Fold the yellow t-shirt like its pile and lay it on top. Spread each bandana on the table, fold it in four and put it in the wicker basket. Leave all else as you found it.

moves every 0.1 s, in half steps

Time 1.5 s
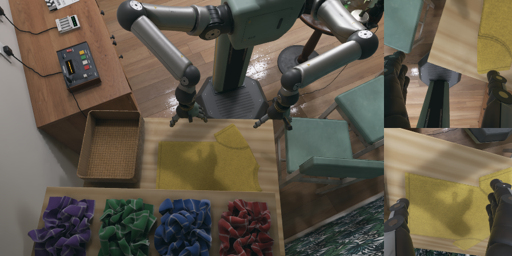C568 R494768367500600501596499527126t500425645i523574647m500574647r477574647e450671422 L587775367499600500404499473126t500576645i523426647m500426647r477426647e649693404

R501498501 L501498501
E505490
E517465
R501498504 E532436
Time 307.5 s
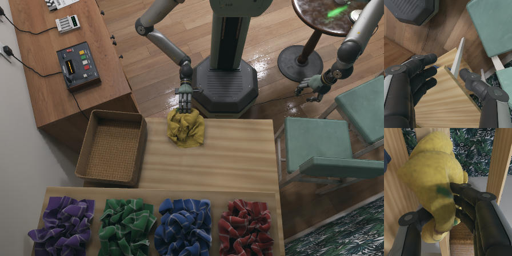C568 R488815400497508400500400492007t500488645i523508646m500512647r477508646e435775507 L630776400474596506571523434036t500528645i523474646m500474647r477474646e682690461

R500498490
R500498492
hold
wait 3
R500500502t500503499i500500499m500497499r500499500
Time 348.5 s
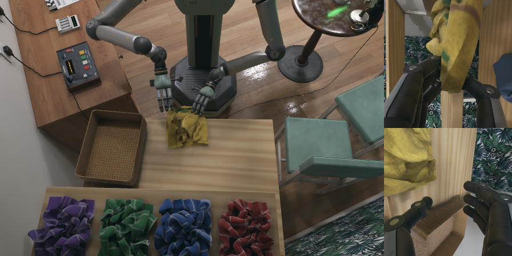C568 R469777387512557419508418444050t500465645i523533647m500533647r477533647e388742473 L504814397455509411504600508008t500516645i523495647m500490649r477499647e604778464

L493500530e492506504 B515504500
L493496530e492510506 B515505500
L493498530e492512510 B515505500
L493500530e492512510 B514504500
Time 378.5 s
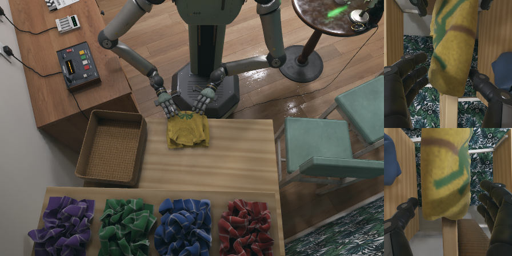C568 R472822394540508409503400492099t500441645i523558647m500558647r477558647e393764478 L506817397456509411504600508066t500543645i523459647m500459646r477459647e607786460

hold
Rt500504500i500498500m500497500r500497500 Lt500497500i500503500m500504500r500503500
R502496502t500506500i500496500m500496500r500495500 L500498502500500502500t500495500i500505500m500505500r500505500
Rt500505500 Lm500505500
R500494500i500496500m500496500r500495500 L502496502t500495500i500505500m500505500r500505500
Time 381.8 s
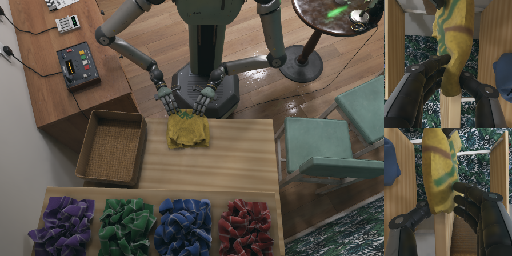C568 R472817400540508409503400492024t500474645i523516647m500516647r477515647e390761481 L506815397455509411504600508008t500517646i523496648m500491648r477490647e607786460

R500494502t500506500i500494500m500494500r500495500 Lt500482492i500510495m500509495r500510496
Rt500506500i500494500m500494500r500495500 Li500509496
R502496502t500506500i500494500m500494500r500495500
R502496500t500506500i500494500m500494500r500495500
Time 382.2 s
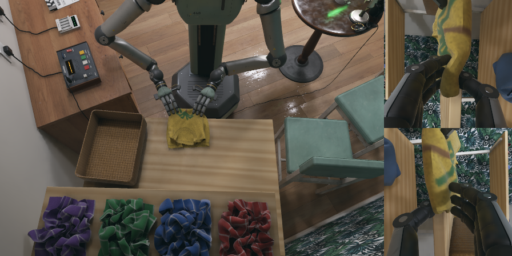C568 R472816400540509409503400492012t500480646i523509647m500510647r477510647e390761481 L506815397455508411504600508007t500515646i523497647m500490648r477491647e607786460

Rt500506500i500494500m500494500r500495500 Lr500508497
Rt500507499i500494499m500493499r500494500
R500498502t500507499i500493499m500492499r500494500
Rt500503499r500494499
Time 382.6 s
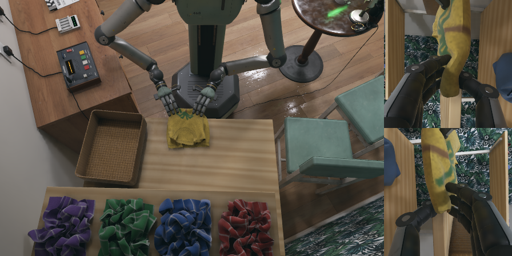C568 R472816400540509409503400492007t500483646i523504647m500507649r477504647e390761481 L506815397455508411504600508007t500515646i523497647m500490648r477491647e607786460

Rt500506498i500497499m500494498r500498499
Rt500512495i500494497m500492496r500495497
Rt500518493i500492496m500490495r500494497
Rm500489495
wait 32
R502490502 L502492500
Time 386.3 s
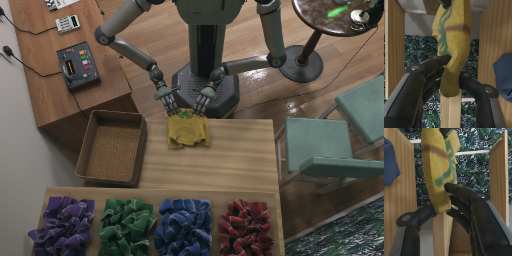C568 R472816400540509409503400492005t500484646i523503647m500507648r477502646e390761481 L506815397455509411504600508007t500515646i523497647m500490648r477491647e607786460

R502482500 L502484500
R500474498 L502474500
R500466498 L500466498
R502458496e488476494 L500458494e508488484
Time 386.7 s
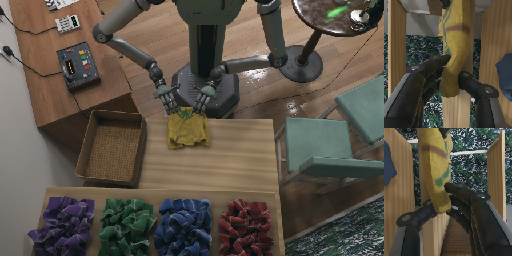C568 R472810399540509409503400492005t500484646i523503647m500507648r477501646e388758482 L506809396455509411504600508007t500515646i523497647m500490648r477492647e609785459

R500452494 L502450492e508484480
R500448492 L502448490e510484482
R500446490 L502446490e508486484
R502446488 L502446488e508486482
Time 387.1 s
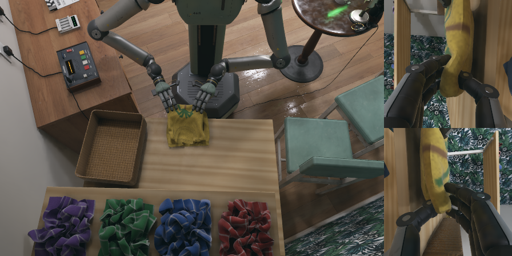C568 R471800397540509409503400492005t500484646i523503647m500507648r477501646e385751482 L506799394455509411504600508007t500515646i523497647m500490648r477493647e610782456

R502446484 L502448486e506484480
R500448482 L502448482
R500450480 L502450478
R500448478 L502450476
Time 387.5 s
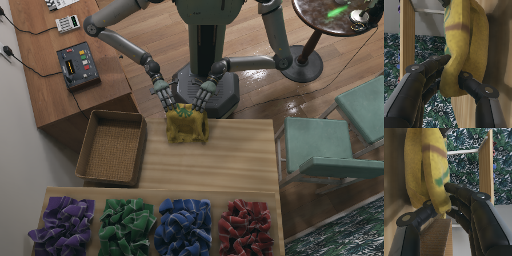C568 R471788392540509409503400492005t500484646i523503647m500507648r477501646e382746482 L506786389456509411504600508007t500515646i523497647m500490648r477493647e612778451

R502450478 L502450476
R502450476 L504452474
R502452474 L502452474e506472472
R500452474 L502452472
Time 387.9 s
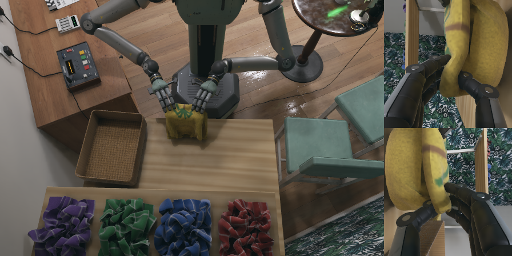C568 R471777386540509409503400492005t500484646i523503647m500507648r477501646e381741481 L506776383455509411503600508007t500515646i523497647m500490648r477493647e613774446

R500454474 L502454472
R501454470 L501454470
R501456470 L501456468
R499456470 L501456468
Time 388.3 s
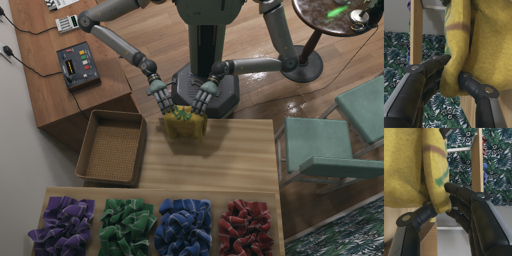C568 R471768378540508409503400492005t500484646i523503647m500507648r477501646e380736480 L505766376456509411503600508007t500515646i523497647m500490648r477493647e614768442

R501454470 L501456470e510464476
R501454472 L501454472
R502452474 L502452474
R500452478 L502452478
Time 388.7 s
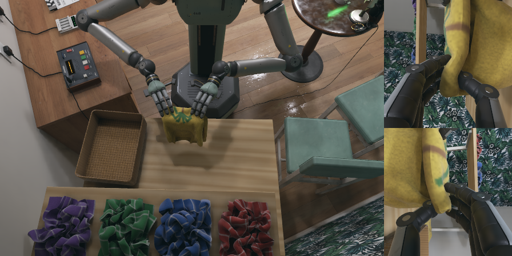C568 R471759372540508409503400492005t500484646i523503647m500507648r477501646e379733478 L505758370456508411503600508007t500515646i523497647m500490648r477493647e615761437

R500450480 L502452480
R502450482e498476490 L502450482e508470484
R502454486 L502452484
R502458490500500502500 L502458488
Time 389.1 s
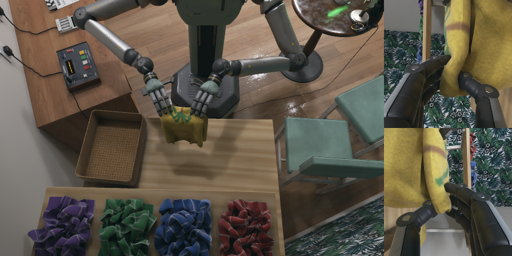C568 R470748368540508409503400492005t500484646i523503647m500507648r477501646e379728477 L505747365456508411503600508007t500515646i523497647m500490648r477493647e616755434

R502464492 L502464492
R502472496 L502472496
R502480498 L502480498
R502488500
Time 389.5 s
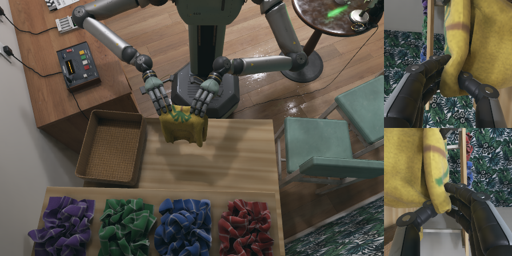C568 R470742366539509408503400492005t500484646i523503647m500507648r477501646e379726477 L505741363455509411503600508007t500515646i523497647m500490648r477493647e617754433

L502496502
hold
hold
hold
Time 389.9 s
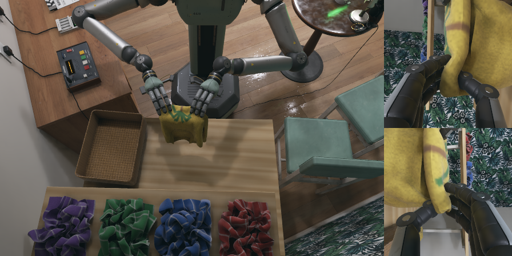C568 R470742366539509409503400492005t500484646i523503647m500507648r477501646e379726477 L505741363455509411503600508007t500515646i523497647m500490648r477493647e617753433

hold
R504498502
hold
L504498504
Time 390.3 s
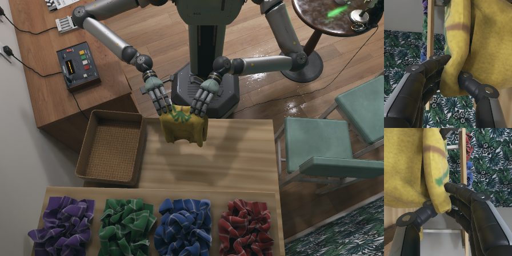C568 R471742366539509409503400492005t500484646i523503647m500507648r477501646e379726476 L505741363455509411503600508007t500515646i523497647m500490648r477493647e617754433

hold
hold
hold
hold
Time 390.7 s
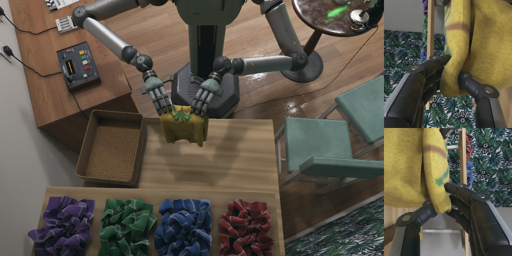C568 R471742366539509409503400492005t500484646i523503647m500507648r477501646e379726476 L505741363455509411503600508007t500515646i523497647m500490648r477493647e617753433

hold
hold
hold
hold
hold
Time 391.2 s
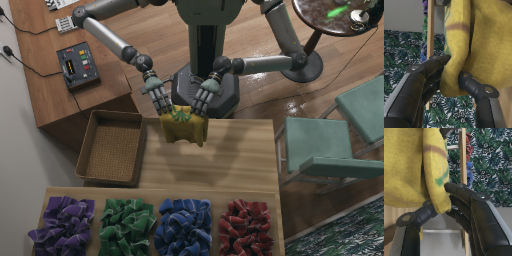C568 R471742366539509409503400492005t500484646i523503647m500507648r477501646e379726476 L505741363455509411503600508007t500515646i523497647m500490648r477493647e617753433

hold
hold
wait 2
B503499498
B511497493
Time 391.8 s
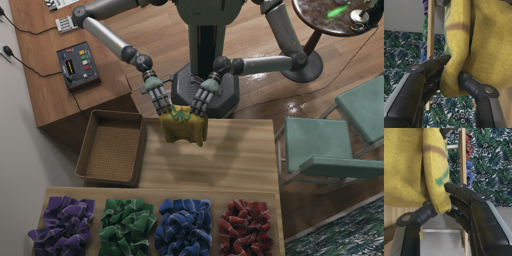C568 R470742366539509408504400492005t500484646i523503647m500507648r477501646e378726476 L504741363455508411503600508007t500515646i523497647m500490648r477493647e617754432

L500500500500500498500 B521495487
B530492481
B538490476
B544488471
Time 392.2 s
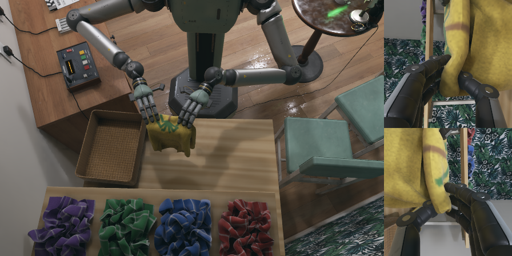C568 R458742356534509406503400492005t500484646i523503647m500507648r477501646e373726472 L493741352450509414504600508007t500515646i523497647m500490648r477493647e608753415

B549486468
B553485465
B555484464
B555484464
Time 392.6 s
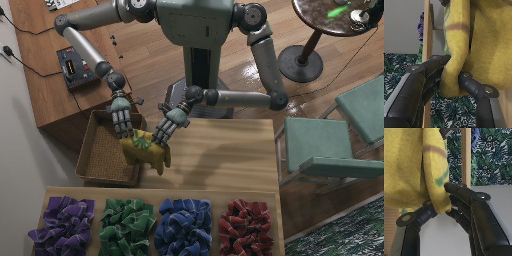C568 R434742341524509403502400491005t500484646i523503647m500507648r477501646e361726465 L468741333442509419505600507007t500515646i523497647m500490648r477493647e589753384

B555485465
B551486467
B547487469
L503498503 B540489473
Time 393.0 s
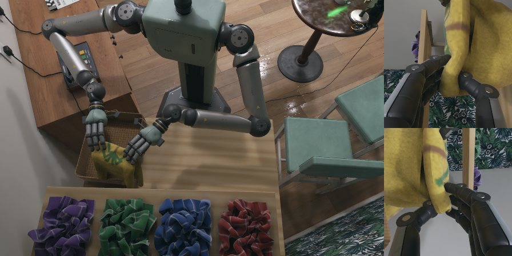C568 R406742327513509401501400491005t500484646i523503647m500507648r477501646e349726459 L438741315433509426506600507007t500515646i523497647m500490648r477493647e567753355

B533491478
B525493484
B516496490
hold
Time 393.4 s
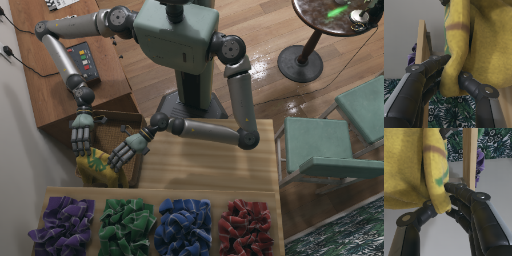C568 R394742323509509401501400491005t500484646i523503647m500507648r477501646e342726457 L426741309430509429507600506007t500515646i523497647m500490648r477493647e555753341

R506496504
hold
hold
hold
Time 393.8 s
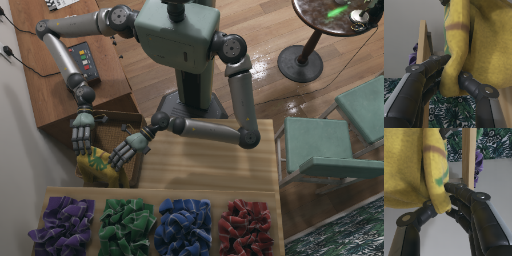C568 R395742324509508401501400492005t500484646i523503647m500507648r477501646e342726457 L427741310430509429506600506007t500515646i523497647m500490648r477493647e555753341

hold
hold
hold
hold
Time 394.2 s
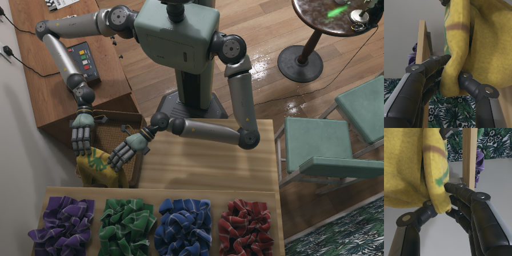C568 R395742323509509401501400491005t500484646i523503647m500507648r477501646e342726457 L427741310430509429506600506007t500515646i523497647m500490648r477493647e555753341

R503498501
hold
hold
hold
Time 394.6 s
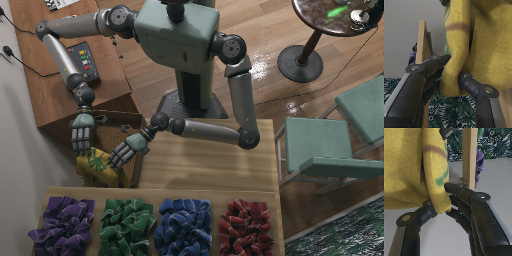C568 R395742323509509401501400491005t500484646i523503647m500507648r477501646e342726457 L427741310430509429506600506007t500515646i523497647m500490648r477493647e555753341

hold
hold
hold
hold
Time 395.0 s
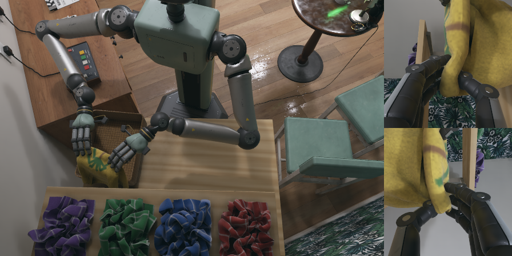C568 R395742323509509401501400491005t500484646i523503647m500507648r477501646e342726457 L427741310430509429506600506007t500515646i523497647m500490648r477493647e555753341

hold
hold
hold
hold
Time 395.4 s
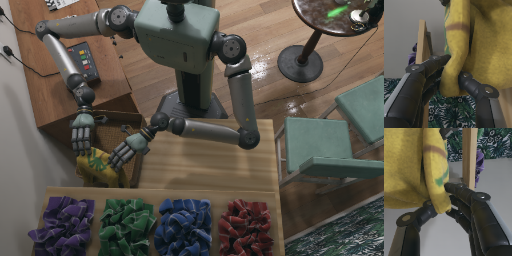C568 R395742323509509401501400491005t500484646i523503647m500507648r477501646e342726457 L427741310430509429506600506007t500515646i523497647m500490648r477493647e555753341

hold
hold
hold
hold
